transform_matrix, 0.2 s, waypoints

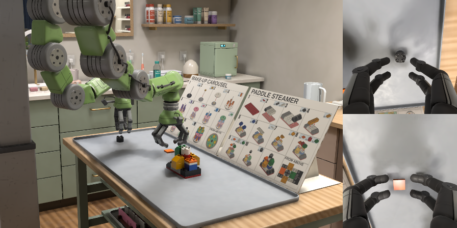R 507 105 854, 0 0 -100, -100 6 0, 41, tips 18 -29 130, 18 28 130, -18 29 130, -18 -29 130. L 411 354 880, 1 0 -100, 18 98 0, 43, tips 19 30 146, 18 -30 146, -18 -29 146, -18 29 146. Base. Camera -311 -1339 1348, 48 85 -21, 87 -49 0
right matrix: -0.056 -0.998 -0.001 0.507 -0.998 0.056 -0.002 0.105 0.002 0.001 -1.000 0.854; gripper: 0.041; thumb: 0.018 -0.029 0.130; index: 0.018 0.028 0.130; middle: -0.018 0.029 0.130; ring: -0.018 -0.029 0.130
left matrix: -0.983 0.183 0.005 0.411 0.183 0.983 -0.004 0.354 -0.006 -0.003 -1.000 0.880; gripper: 0.043; thumb: 0.019 0.030 0.146; index: 0.018 -0.030 0.146; middle: -0.018 -0.029 0.146; ring: -0.018 0.029 0.146
base: 0.000 0.000 0.000

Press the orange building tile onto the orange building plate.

right matrix: -0.056 -0.998 -0.001 0.506 -0.998 0.056 -0.002 0.105 0.002 0.001 -1.000 0.852; thumb: 0.018 -0.028 0.130; index: 0.018 0.028 0.131; middle: -0.018 0.029 0.131
left thumb: 0.019 0.029 0.146; middle: -0.018 -0.028 0.146
